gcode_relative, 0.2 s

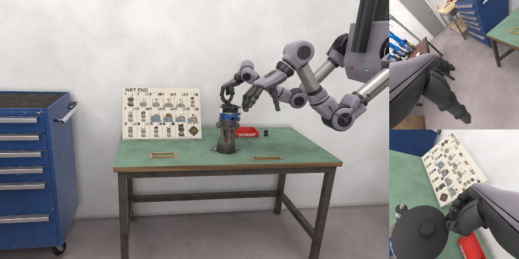R 589 -408 286, 1 1 -100, 71 -70 0, 19, tips 16 30 124, 22 64 125, 5 64 125, -12 41 58, -27 39 53. L 590 285 412, 0 0 -100, -100 0 0, 96, tips 15 12 123, 26 -105 124, 5 -106 125, -16 -106 122, -40 -102 103. Base. Camera 900 1314 653, -7 -95 -30, -100 6 4

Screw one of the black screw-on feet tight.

T1 G91 G1 X1.0 Y0.6 Z-0.2 A0.3 B0.2 C-21.4 S4.4
T1 M100 (ring) -0.1 0.8 -1.6
T1 M100 (little) -0.2 0.8 -1.6
